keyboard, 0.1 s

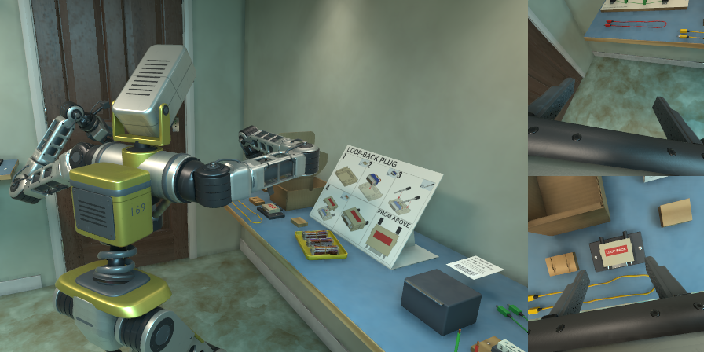R 19 430 1317, 30 94 15, 44 0 -90, 78. L -542 291 1408, 47 59 66, 55 39 -74, 110. Camera 536, 1 28 96, 100 -3 0

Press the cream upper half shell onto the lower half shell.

esc
